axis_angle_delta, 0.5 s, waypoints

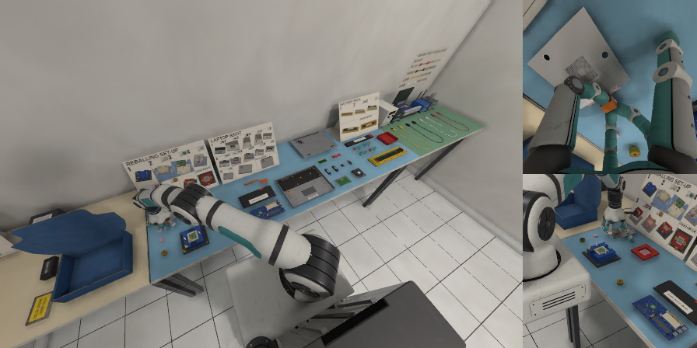R 583 473 10, 0 0 -100, -100 -8 0, 14, tips 0 -15 132, 98 -32 141, 8 13 133, -7 13 132, -97 -32 141. Base. Camera 14 161 916, 59 -25 -77, -39 -92 0

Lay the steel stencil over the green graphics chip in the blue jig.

position: -0.7 -0.4 3.5; rotation: 0.19 -0.26 0.95 0.5; gripper: 0.1; thumb: 0.0 0.9 -0.7; index: -0.5 0.2 0.3; middle: -0.4 -0.8 -0.7; ring: 0.0 -0.9 -0.5; little: 0.4 0.1 0.2
base: 0.0 0.0 0.0
